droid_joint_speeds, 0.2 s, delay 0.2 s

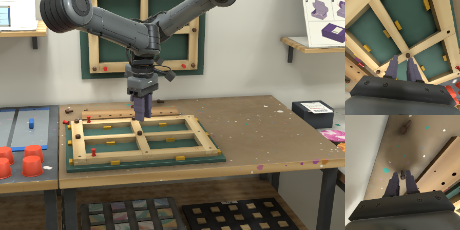R joints 13 20 -47 66 -34 -50 -37, 382 -156 38, 9 4 -100, -92 -37 -10, 21. L joints -22 2 -63 84 47 -65 47, 87 -39 87, -1 0 -100, -50 87 0, 26. Torso joints 786. Base. Camera -1243 595 608, 83 -46 -33, -48 -88 2

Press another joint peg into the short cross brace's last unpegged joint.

[0.04, -0.05, -0.02, -0.17, 0.06, 0.08, -0.04, 1.00, 0.00, 0.00, 0.00, 0.00, 0.00, 0.00, 0.00, 0.72, 0.000, 0.000, 0.000, 0.00]
